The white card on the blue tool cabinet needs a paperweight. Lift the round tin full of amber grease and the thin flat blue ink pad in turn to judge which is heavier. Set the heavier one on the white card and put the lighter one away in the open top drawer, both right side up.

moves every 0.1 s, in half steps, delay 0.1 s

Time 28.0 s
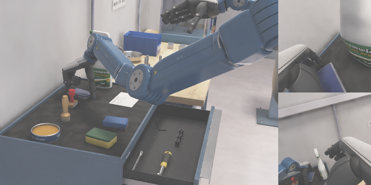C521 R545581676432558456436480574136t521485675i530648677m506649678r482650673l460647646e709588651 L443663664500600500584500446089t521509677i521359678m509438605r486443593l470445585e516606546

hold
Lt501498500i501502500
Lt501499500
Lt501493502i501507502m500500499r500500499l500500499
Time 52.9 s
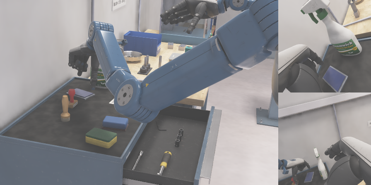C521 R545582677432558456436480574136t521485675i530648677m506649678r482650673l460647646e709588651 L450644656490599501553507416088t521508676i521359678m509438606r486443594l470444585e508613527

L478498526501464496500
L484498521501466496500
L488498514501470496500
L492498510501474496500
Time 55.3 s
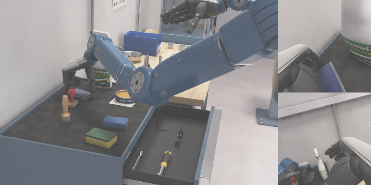C521 R545581677432558456436480574136t521485675i530648677m506649678r482650673l460647646e709588651 L443663663500600500584500446089t521509676i521359678m509438606r486443594l470444585e517608545

Lt501496500i501504500
Lt501493501i501505501m500500499r500500499l500500499
Lt501487502i501511502m500500496r500500496l500500496
Lt501481503i501517503m500501495l501500496
Lt501483503i501515503m500500495r500500496l501499496
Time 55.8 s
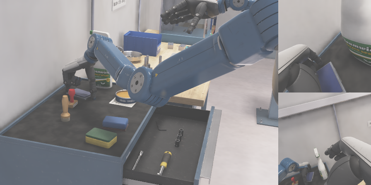C521 R545581677432558456436480574136t521485675i530648677m506649678r482650673l460647646e709588651 L443663663500600500584500446088t520508676i521360678m509438604r486443593l470444583e517608545

Lt501487502i500510502m500500495r500500496l501499496
Lt501492501i500505501m500500496r500500496
Lm500500496r500499496l500499497
Lt501492500i501505500m500500496r500499496l500499497
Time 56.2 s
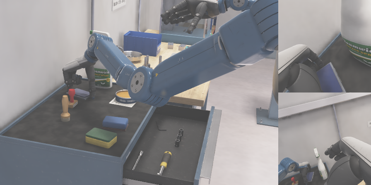C521 R545581677432558456436480574136t521485675i530648677m506649678r482650673l460647646e709588651 L443662663500600501584500446075t520500678i521369680m509439597r486443587l470443578e517608545

L501512494t501490501i501507501m500500496r500499496l500499497
L501508494t501489501i501508501m500500496r500499496l500499497
L501504496t501488501i501509501m500499496l500499497
L501500496r499498498
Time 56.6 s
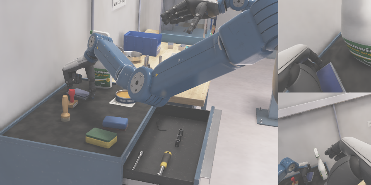C521 R545581677432558456436480574136t521485675i530648677m506649678r482650673l460647646e709588651 L443662663500600500584500446073t521498678i521370680m509438593r486442582l469442575e517608545

L501496496
L501492496i500509500m500498499r499498498
L501486496
L501480496
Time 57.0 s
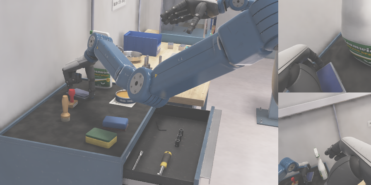C521 R545582677432558456436480574136t521485675i530648677m506649678r482650673l460647646e709588651 L443662663500600500584500446072t521497678i522370680m509437590r486440580l469441573e517609544

L504472497
L502466498t500489500i500510500r500499499
L502464498
L502468498
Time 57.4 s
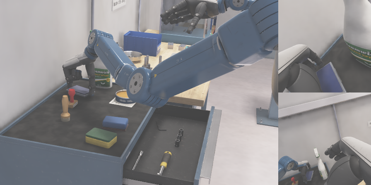C521 R545581677432558456436480574136t521485675i530648677m506649678r482650673l460647646e709588651 L443658663500600500584501446072t521497678i521370679m509436589r486440580l469441572e516608544

L502478498t500488500i501512501
hold
hold
hold
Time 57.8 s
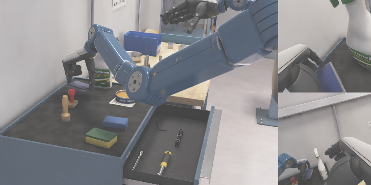C521 R545581677432558456436480574136t521485675i530648677m506649678r482650673l460647646e709588651 L443653663500600500584501446072t521496677i522370679m509436589r486439579l469441572e515607544

hold
hold
hold
L501496496
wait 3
L515484481
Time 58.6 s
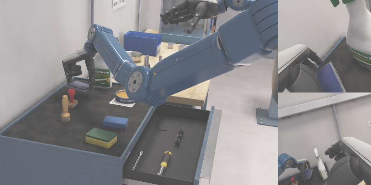C521 R545581677432558456436480574136t521485675i530648677m506649678r482650673l460647646e709588651 L443653663500600500584500446072t521496677i522370679m509436589r486439579l469441572e515607544

L530470462e495520472
L548462442500498500500t500487501i500513501e497538452
L565464431e502544447
L578470427
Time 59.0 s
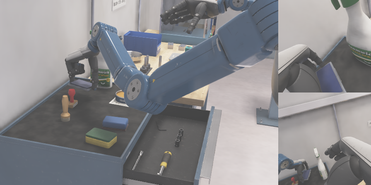C521 R545582677432558456436480574136t521485675i530648677m506649678r482650673l460647646e709588651 L448649657499600501585502447072t521496677i522370679m509436589r486439579l469441572e515613536

L585472432497500496500
L592476436497498496500
L595480444
L600484449
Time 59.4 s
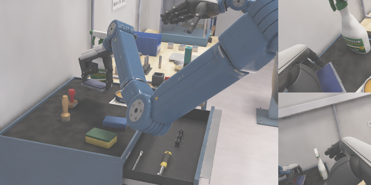C521 R545581677432558456436480574136t521485675i530648677m506649678r482650673l460647646e709588651 L465643642498600503585503448072t521496677i521370679m509436589r486439579l469441572e518625523

L604486457
L610490466495500497500e530522495
L611492474495498497500
L614496481
